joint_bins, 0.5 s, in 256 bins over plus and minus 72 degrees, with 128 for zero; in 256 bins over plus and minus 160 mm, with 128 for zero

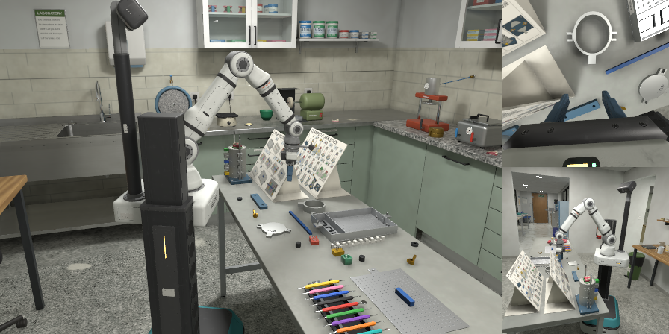R joints 62 32 111 1 40 25, 289 -424 149, -2 6 -100, -100 -5 2, 62. Torso joints 558. Base. Camera -1371 -449 713, 95 11 -30, 12 -99 0

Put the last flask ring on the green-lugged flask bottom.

137 149 114 127 116 126 232 128 128 128 128
